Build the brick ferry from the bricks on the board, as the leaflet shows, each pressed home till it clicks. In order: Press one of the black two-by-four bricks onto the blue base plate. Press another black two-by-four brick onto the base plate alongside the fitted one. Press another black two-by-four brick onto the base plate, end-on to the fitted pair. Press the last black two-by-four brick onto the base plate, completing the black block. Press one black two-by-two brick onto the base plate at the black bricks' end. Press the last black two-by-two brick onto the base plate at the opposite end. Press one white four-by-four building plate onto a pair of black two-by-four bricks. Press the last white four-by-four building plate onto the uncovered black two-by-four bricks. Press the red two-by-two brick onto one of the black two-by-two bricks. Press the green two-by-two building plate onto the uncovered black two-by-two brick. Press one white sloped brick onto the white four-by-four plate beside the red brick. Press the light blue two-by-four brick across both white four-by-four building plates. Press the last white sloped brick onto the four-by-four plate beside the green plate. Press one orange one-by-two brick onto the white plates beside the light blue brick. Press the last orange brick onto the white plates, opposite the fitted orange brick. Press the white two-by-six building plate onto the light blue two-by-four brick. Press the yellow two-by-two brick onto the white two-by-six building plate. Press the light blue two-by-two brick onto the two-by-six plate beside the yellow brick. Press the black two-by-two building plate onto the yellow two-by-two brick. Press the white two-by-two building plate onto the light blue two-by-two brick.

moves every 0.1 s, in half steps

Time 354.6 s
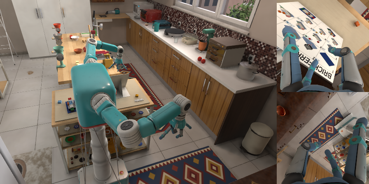C534 R562690426500600499458501591018t500485623i595500610m500516623r404500608e500653385 L459728686488599492480505598042t500528623i591500613m500472623r406500610e401653658

B556501503
B561501504
B564501504
B567501504
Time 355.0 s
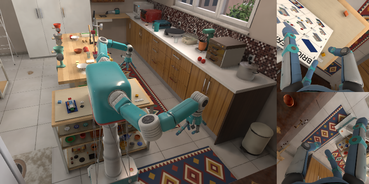C534 R586689434501600499459501591018t500485623i595500610m500516623r404500608e523651394 L483728695488599493480505598042t500528623i591500613m500472623r406500610e424652667

B570502504
B572502504
B572502502
B572502500
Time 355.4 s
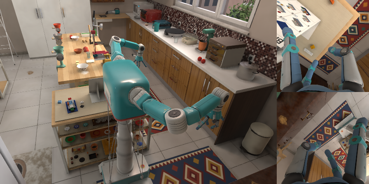C534 R616689446500600499458501591018t500485623i595500610m500516623r404500608e553651405 L512728705488599492479505598042t500528623i591500613m500472623r406500610e453652678

B572502500
B571502499
B569502498
B566502496
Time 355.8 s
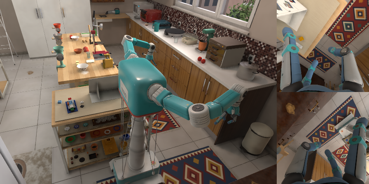C534 R646690458500600499458501591018t500485623i595500610m500516623r404500608e582651416 L540728716488599492478505598042t500528623i591500613m500472623r406500610e480652688

B562501495
B558501495
B554501495
B549501495
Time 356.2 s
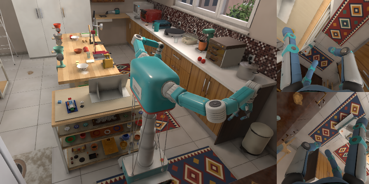C534 R669690466500600499458501591018t500485623i595500610m500516623r404500608e606651425 L563728725488599492478505598042t500528623i591500613m500472623r406500610e504652697

B543501495
B537500494
B531500494
B524500495
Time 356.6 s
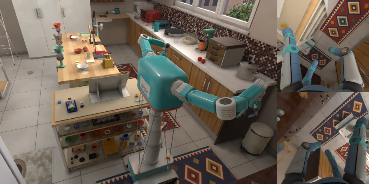C534 R683690472500600499458501591018t500485623i595500610m500516623r404500608e621651431 L577728731488599492479505598042t500528623i591500613m500472623r406500610e520652703

B517500496
B510500496
hold
hold
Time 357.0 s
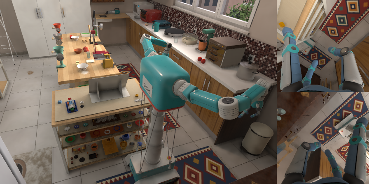C534 R685690472500600499459501591018t500485623i595500610m500516623r404500608e625651432 L582728732488599492479505598042t500528623i591500613m500472623r406500610e526652706

hold
hold
hold
hold
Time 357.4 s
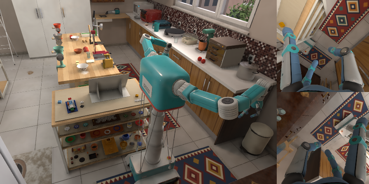C534 R685690472500600499459501591018t500485623i595500610m500516623r404500608e625651432 L582728732488599492479505598042t500528623i591500613m500472623r406500610e526652706

hold
R497502495
B502500503
B507500509
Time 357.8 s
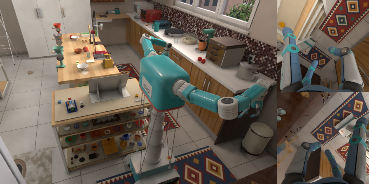C534 R685689472501600499459501591018t500485623i595500610m500516623r404500608e625651432 L582728732488599493479505598042t500528623i591500613m500472623r406500610e526652706

L501500497 B512500518
B517501528
B522501536
R502502499 L499500498 B527502540
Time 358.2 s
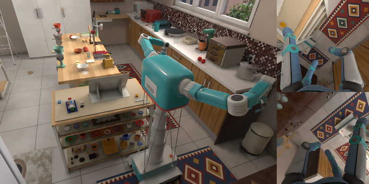C534 R700689486501600499451501587018t500485623i595500610m500516623r404500608e641651440 L574727736489599492471505596042t500528623i591500613m500472623r406500610e522652705

B532503544
B537504549
B541505553
R502504499 B545506556
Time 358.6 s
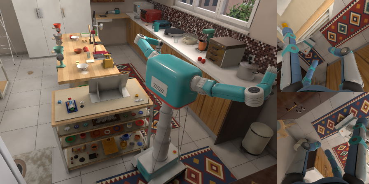C534 R727689520501600500436501577018t500485623i595500610m500516623r404500608e675651462 L558727743490599490454505589042t500528623i591500613m500472623r406500610e513652703

L501502497 B548507557
B551508559
R502504499 B553509560
B555510562
